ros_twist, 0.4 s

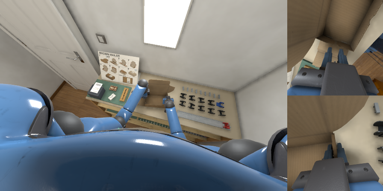R 536 -160 880, 68 -3 -73, 6 -99 10, 16. L 488 60 952, 8 -5 -100, -98 -21 -7, 21. Base. Head 9 63. Camera 87 9 1751, 45 7 -89, 15 -99 0

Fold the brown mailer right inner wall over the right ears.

right_twist: {linear: {x: 0.000, y: 0.000, z: 0.000}, angular: {x: 0.00, y: 0.00, z: 0.00}}
right_gripper: {position: 0.000}
left_twist: {linear: {x: 0.006, y: 0.170, z: 0.084}, angular: {x: -0.43, y: -0.68, z: 1.34}}
left_gripper: {position: 0.021}
cmd_vel: {linear: {x: 0.000, y: 0.000}, angular: {z: 0.000}}
head: {pan: 0.00, tilt: 0.00}
